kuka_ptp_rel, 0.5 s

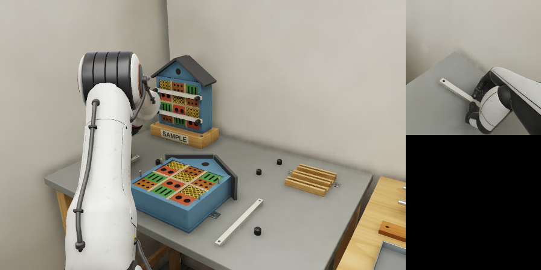R joints -50 38 81 28 53 -92, 417 606 817, -1 0 -100, -20 98 0, 0, tips 25 49 154, 26 79 155, 9 62 101, -14 57 90, -30 56 81. Torso joints 392. Base. Camera -73 -354 1384, 63 67 -39, 73 -69 -2

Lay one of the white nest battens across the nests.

PTP_REL {A1 0.51, A2 -8.01, A3 3.29, A4 -4.37, A5 0.67, A6 8.82}
GRIP(0.0)
SET_thumb({thumb_x 0.3, thumb_y 1.2, thumb_z 0.6})
SET_index({index_x 0.1, index_y -0.9, index_z 0.9})
SET_middle({middle_x 0.2, middle_y 0.2, middle_z -5.4})
SET_ring({ring_x 0.2, ring_y 0.9, ring_z -5.8})
SET_little({little_x -0.6, little_y 1.5, little_z -4.0})
